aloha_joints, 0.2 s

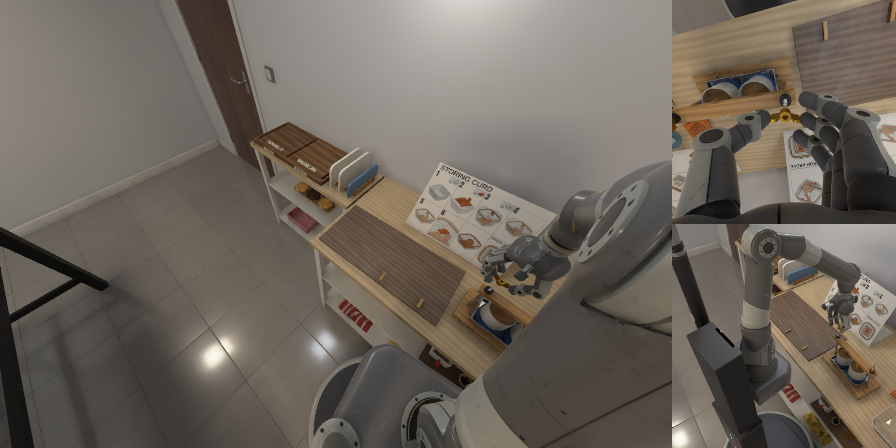R joints -42 13 -54 120 -3 62 -102, 484 -51 245, 0 0 -100, 40 91 0, 39, tips 0 -31 175, 30 27 177, 0 32 178, -30 25 177. Torso joints 833. Base. Camera 3 198 836, 51 34 -79, 55 -83 0
[-0.735, 0.235, -0.942, 2.098, -0.051, 1.076, -1.786, 0.26, 0.000, -0.031, 0.175, 0.030, 0.027, 0.177, 0.000, 0.032, 0.178, -0.030, 0.025, 0.177, 0.833, 0.000, 0.000, 0.000]

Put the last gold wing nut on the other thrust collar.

[-0.714, 0.262, -0.924, 2.111, -0.010, 1.041, -1.800, 0.16, 0.000, -0.025, 0.174, 0.030, 0.027, 0.177, 0.000, 0.024, 0.177, -0.030, 0.025, 0.177, 0.833, 0.000, 0.000, 0.000]
